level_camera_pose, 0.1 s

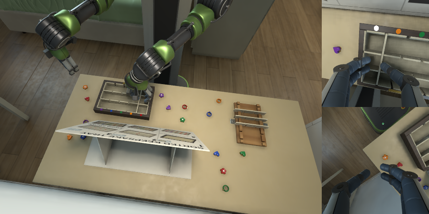R -380 616 520, 0 100 1, 78 0 -63, 22, tips 0 -20 146, 12 19 146, -12 19 146. L -64 680 416, 11 99 -1, -99 11 9, 22, tips 0 20 145, 12 -19 147, -12 -19 147. Base. Camera 730, 3 88 48, 100 -3 0
R405654380500600501578500437022t500500500i500500500m500500500 L484670354511599499401511509022t500500500i500500500m500500500 B500500500

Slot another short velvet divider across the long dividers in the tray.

Rt500501500 L500667353511599501401512490022t500501500
